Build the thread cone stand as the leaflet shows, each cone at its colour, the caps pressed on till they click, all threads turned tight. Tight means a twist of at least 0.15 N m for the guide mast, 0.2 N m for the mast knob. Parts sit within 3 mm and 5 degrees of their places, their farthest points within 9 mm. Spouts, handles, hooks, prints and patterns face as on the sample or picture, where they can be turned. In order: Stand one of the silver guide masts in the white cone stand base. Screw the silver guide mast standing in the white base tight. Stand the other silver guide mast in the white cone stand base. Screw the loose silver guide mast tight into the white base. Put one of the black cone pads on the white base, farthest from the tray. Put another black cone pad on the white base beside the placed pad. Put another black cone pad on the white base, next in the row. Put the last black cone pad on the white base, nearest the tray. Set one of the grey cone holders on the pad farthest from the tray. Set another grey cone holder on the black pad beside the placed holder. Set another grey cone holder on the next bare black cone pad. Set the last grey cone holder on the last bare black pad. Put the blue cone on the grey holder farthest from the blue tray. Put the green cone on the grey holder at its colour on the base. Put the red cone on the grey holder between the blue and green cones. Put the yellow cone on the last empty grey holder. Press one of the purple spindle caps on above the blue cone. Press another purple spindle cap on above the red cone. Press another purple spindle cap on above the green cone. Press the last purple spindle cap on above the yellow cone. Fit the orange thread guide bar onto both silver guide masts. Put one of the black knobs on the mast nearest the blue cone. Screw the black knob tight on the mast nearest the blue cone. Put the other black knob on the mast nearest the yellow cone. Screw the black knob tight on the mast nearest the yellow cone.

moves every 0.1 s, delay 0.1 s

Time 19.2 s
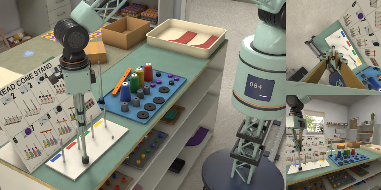C533 R447687487500600500472500596013e533541539

hold
hold
hold
hold
R500500500500517500500
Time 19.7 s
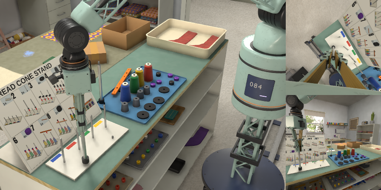C533 R447687487500600500472500596012e533541539

R500500500500534500500
R500500500500542500500
R500500500500542500500
R500500500500542500500
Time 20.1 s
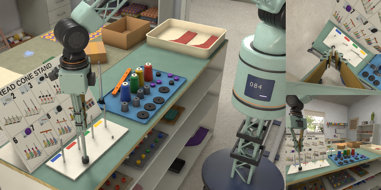C533 R447687487500600500511500599012e533541539

R500500500500542500500
R500500500500542500500
R500500500500542500500
R500500500500542500500
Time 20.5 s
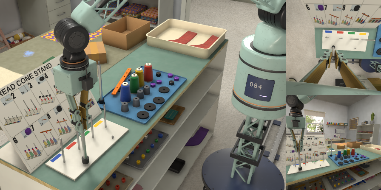C533 R447687487500600500566500575012e533541539

R500500500500542500500
R500500500500542500500
R500500500500543500500
R500500500500542500500
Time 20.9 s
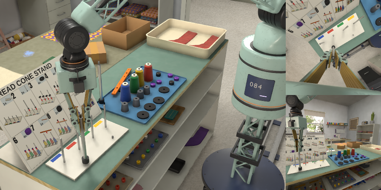C533 R447687487500600500595500531012e533541539

R500500500500542500500
R500500500500542500500
R500500500500542500500
R500500500500542500500
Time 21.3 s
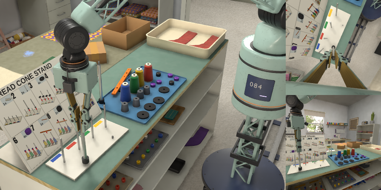C533 R447687487500600500593500462012e533541539

R500500500500542500500
R500500500500542500500
R500500500500542500500
R500500500500542500500
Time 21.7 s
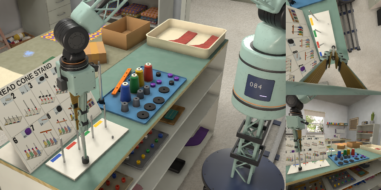C533 R447687487500600500560500420012e533542539

R500500500500542500500
R500500500499542500500
R500500500500542500500
R500500500500542500500
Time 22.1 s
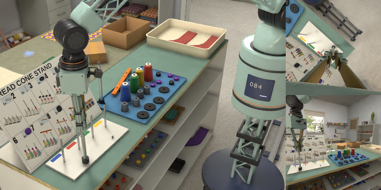C533 R447687487500600500496500400012e533542539

R500500500500542500500
R500500500500542500500
R500500500500542500500
R500500500500542501500
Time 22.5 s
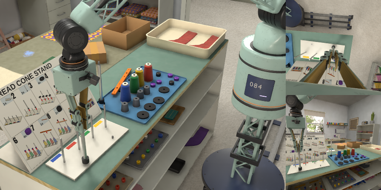C533 R447687487500600500439501421012e533542539

R500500500500543500500
R500500499500542500500
R500500500500542501500
R500500500500542501500
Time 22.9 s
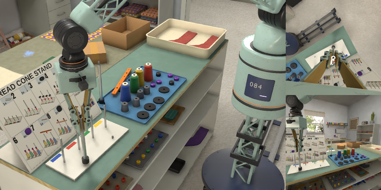C533 R447688487501600500404501471012e533542539

R500500500500542500500
R500500500500542500500
R500500500500541500500
R500500500500536500500
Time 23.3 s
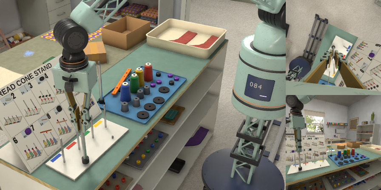C533 R447688487500600500403500524012e533542539

R500500500500530500500
R500500500500521500500
R500500499500513500500
hold
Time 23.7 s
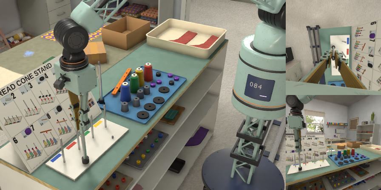C533 R447688487500600500428500569012e533542539

hold
R500500500500500500500
hold
R500500500500500500510
hold
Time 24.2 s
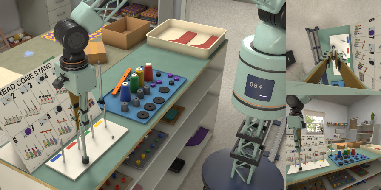C533 R447688487500600500431500573012e533542539

hold
hold
R500500500500497500500
R500500500500483500500
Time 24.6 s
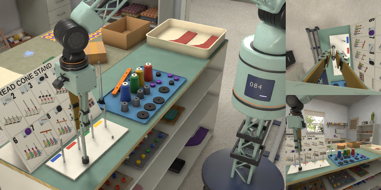C533 R447688486500600500431500572022e533542539

R500500500500467500500
R500500500500459500500
R500500500500457500500
R500500500500458500500
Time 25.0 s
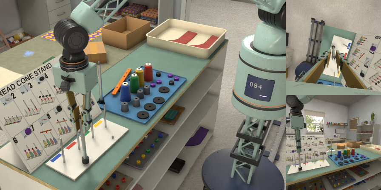C533 R447688486500600500406500534022e533542539

R500500500500458500500
R500500500500458500500
R500500500500457500500
R500500500500457500500
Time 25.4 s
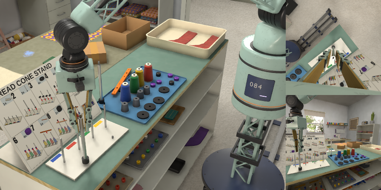C533 R447688486500600500404500473022e533542539

R500500500500457500500
R500500500500458500500
R500500500500458500500
R500500500500458500500
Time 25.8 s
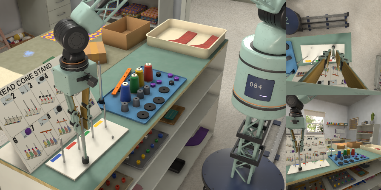C533 R447688486500600500438500422022e533542539

R500500500500458500500
R500499500500458500500
R499499500500458500500
R500500500500458500500
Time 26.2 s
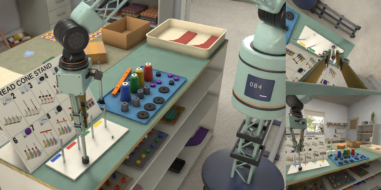C533 R447688486500600500487500401022e533542539

R500501500500457500500
R500500500500457500500
R500500500500458500500
R500500500500458500500
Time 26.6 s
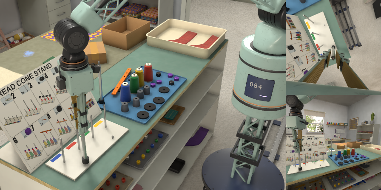C533 R447687486500600500554500416022e533542539

R500500500500458500500
R500500500500458500500
R500500500500458500500
R500500500500457500500
